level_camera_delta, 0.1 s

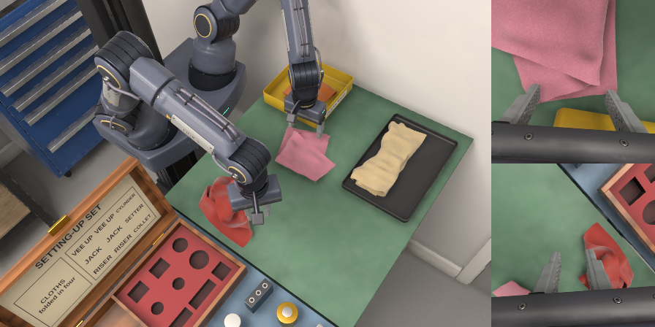R -68 929 477, 0 100 0, -98 0 -20, 30. L 69 1053 814, 2 100 -1, -84 2 54, 83. Camera 1091, -9 83 55, 99 10 0

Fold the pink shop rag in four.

R500500500 L508489483501504501489
